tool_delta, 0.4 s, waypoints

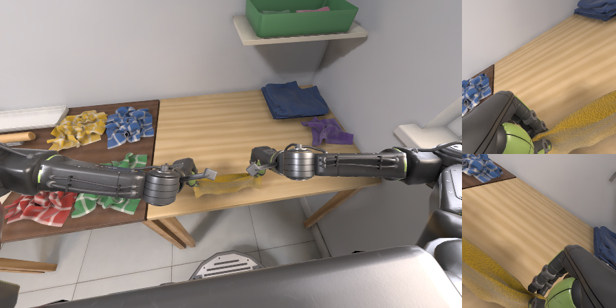R 78 533 316, -18 98 -2, -27 -3 96, 4, tips 11 31 124, 21 49 125, 4 52 126, -13 48 122, -28 49 110. L -117 533 277, 16 99 3, 16 1 -99, 0, tips 16 -36 125, 22 -50 126, 4 -48 125, -12 -47 122, -28 -49 109. Base. Head -8 54. Camera 1430, 0 81 59, 100 0 0

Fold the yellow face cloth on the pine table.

R511464507500500500496t507531488i498482491m500492496r500498499l500500500 L492526504497501505500t503468486i497519491m500507496r500499500l500500500 B500500500 E499498
